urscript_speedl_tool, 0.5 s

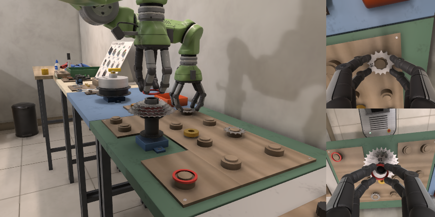R -26 99 584, 1 100 -1, -41 1 91, 16, tips 19 -16 146, 18 16 146, -18 16 145, -18 -20 147. L 90 216 858, 1 100 0, 96 -1 29, 42, tips 19 28 147, 18 -30 147, -18 -30 147, -18 31 147. Base. Camera 245, 0 25 97, 100 -1 0

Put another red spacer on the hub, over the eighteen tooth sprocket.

speedl(in_tool([-0.001, 0.004, 0.015, 0.00, 0.00, 0.00]), a=5) # right
rq_move(252) # right
set_thumb([0.000, 0.000, 0.000]) # right
set_index([0.000, 0.000, 0.000]) # right
set_middle([0.000, 0.000, 0.000]) # right
set_ring([0.000, 0.000, 0.000]) # right
speedl(in_tool([0.000, 0.000, 0.000, 0.00, 0.00, 0.00]), a=5) # left
rq_move(200) # left
set_thumb([0.000, 0.000, 0.000]) # left
set_index([0.000, 0.000, 0.000]) # left
set_middle([0.000, 0.000, 0.000]) # left
set_ring([0.000, 0.000, 0.000]) # left
set_base([0.000, 0.000, 0.000])
